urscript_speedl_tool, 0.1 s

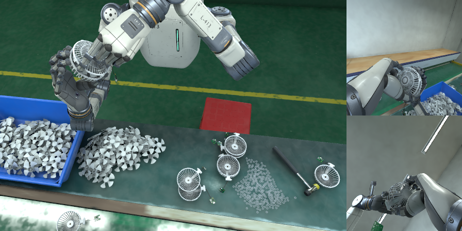R -220 433 399, 76 -65 4, -65 -75 9, 78, tips 14 4 125, 20 98 125, 4 97 125, -12 89 122, -28 91 108. L -198 406 398, -74 68 -4, 25 32 91, 56, tips 15 2 125, 15 -94 126, 6 -45 65, -10 -42 58, -22 -41 52. Camera 1006, -4 86 51, 100 5 0

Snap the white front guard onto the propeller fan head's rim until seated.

speedl(in_tool([0.000, 0.000, 0.000, 0.00, 0.00, 0.00]), a=5) # right
rq_move(87) # right
set_thumb([0.000, 0.000, 0.000]) # right
set_index([0.000, 0.000, 0.000]) # right
set_middle([0.000, 0.000, 0.000]) # right
set_ring([0.000, 0.000, 0.000]) # right
set_little([0.000, 0.000, 0.000]) # right
speedl(in_tool([0.002, 0.003, 0.021, 0.00, 0.00, 0.00]), a=5) # left
rq_move(147) # left
set_thumb([0.000, 0.000, 0.000]) # left
set_index([0.000, 0.000, 0.000]) # left
set_middle([0.000, 0.000, 0.000]) # left
set_ring([0.000, 0.000, 0.000]) # left
set_little([0.000, 0.000, 0.000]) # left
